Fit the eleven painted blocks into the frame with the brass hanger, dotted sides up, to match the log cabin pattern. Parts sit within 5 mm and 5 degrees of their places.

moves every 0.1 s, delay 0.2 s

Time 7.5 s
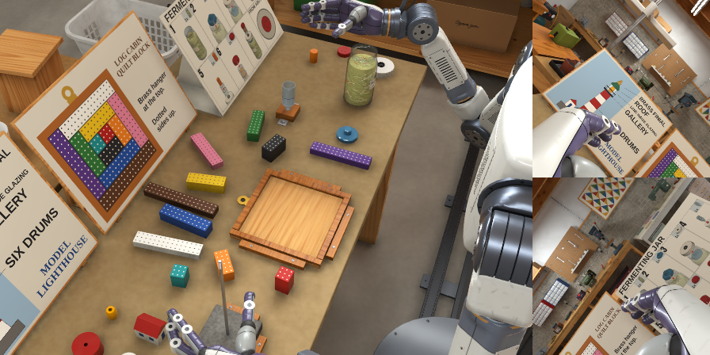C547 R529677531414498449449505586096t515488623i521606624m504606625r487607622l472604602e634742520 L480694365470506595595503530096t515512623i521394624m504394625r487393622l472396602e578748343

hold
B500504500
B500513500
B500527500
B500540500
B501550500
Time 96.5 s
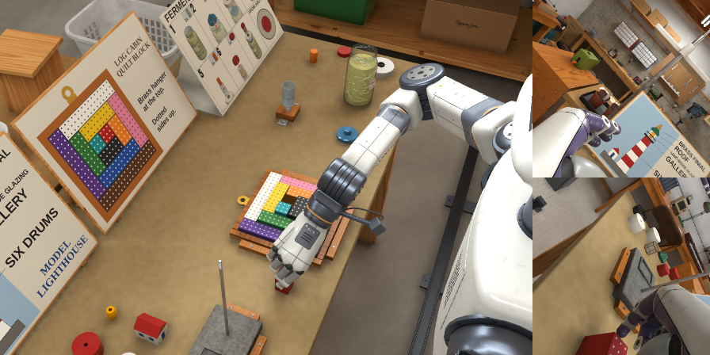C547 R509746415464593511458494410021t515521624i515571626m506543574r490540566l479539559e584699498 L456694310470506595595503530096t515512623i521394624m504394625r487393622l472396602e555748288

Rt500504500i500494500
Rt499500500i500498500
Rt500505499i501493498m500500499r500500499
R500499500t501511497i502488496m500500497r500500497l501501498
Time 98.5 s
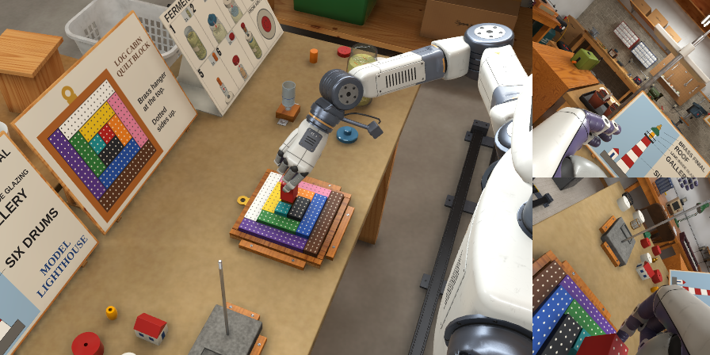C547 R512730463464593509461493408015t515525624i515564625m506545563r490542556l478541551e614679506 L456694310470506595595503530096t515512623i521394624m504394625r487393622l472396602e555747288

R500500500501500500500
hold
hold
R501501499501500499500
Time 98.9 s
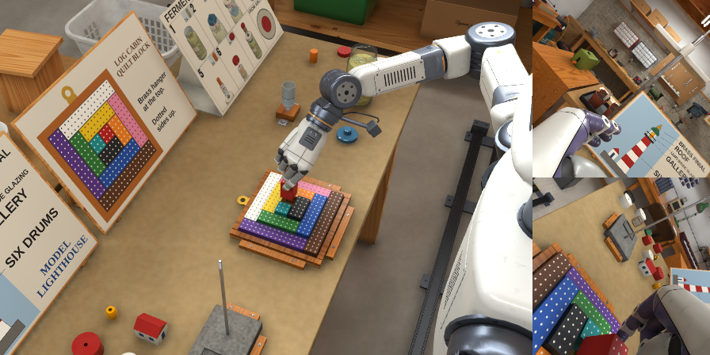C547 R512732465464593509461494408015t515525624i515564625m506545563r490542556l478542551e614679506 L456694310470506595595503530096t515512623i521394624m504394625r487393622l472396602e555747288

R501503499503500499500
R500503499
R500503499
R500505499
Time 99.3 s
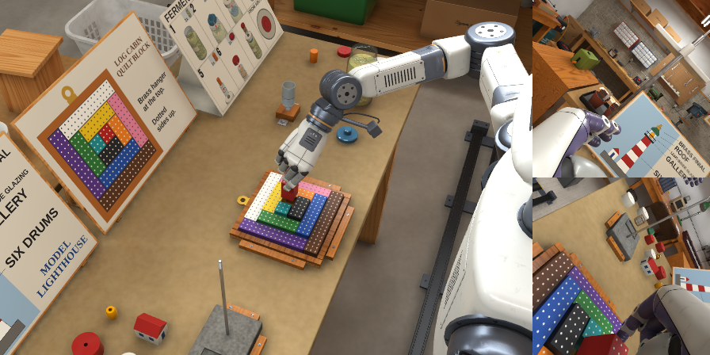C547 R513733465465593511461496408015t515525624i515564625m506545563r490542556l478542551e614679506 L456694310470506595595503530096t515512623i521394624m504394625r487393622l472396602e555747288

R500507500
R500506499
R500506498
R500506498
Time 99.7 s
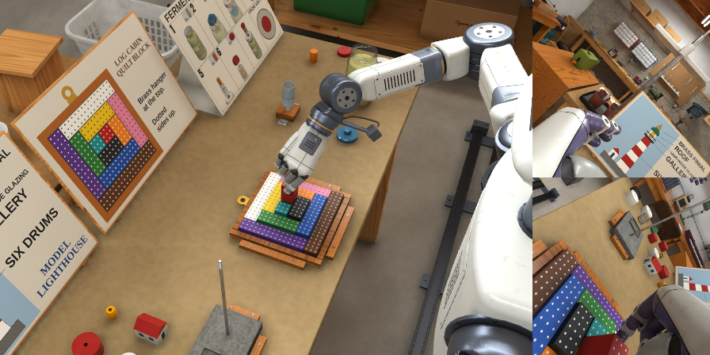C547 R513735465464593512461497408015t515525624i515564625m506545563r490542556l478542551e613679506 L456694310470506595595503530096t515512623i521394624m504394625r487393622l472396602e555747288

R500507500
R500509500
R500510500
R500511500
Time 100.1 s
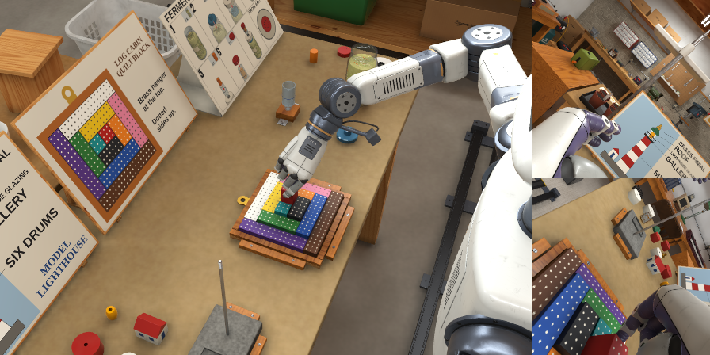C547 R513737464465593512461497408015t515525624i515564625m506545563r490542556l478542551e613680506 L456694310470506595595503530096t515512623i521394624m504394625r487393622l472396602e555747288

R500511500
R500509500
R500505500
hold
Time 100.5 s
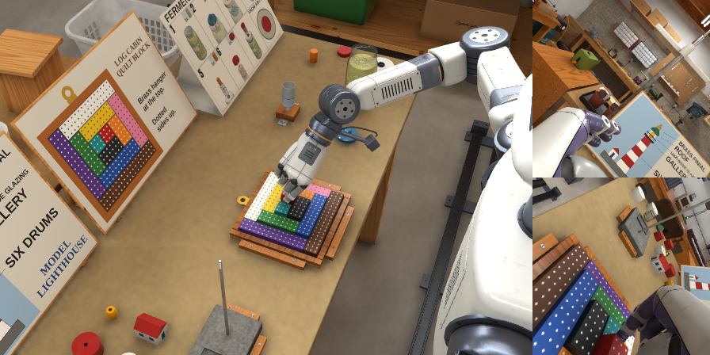C547 R513742464465593512461497408015t515525624i515564625m506545563r490542556l478542551e613682506 L456694310470506595595503530096t515512623i521394624m504394625r487393622l472396602e555747288

R500501500
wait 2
R500500500500500499500t501511498i502489497
Rt500504499i500496499
Rt500499500i500501500
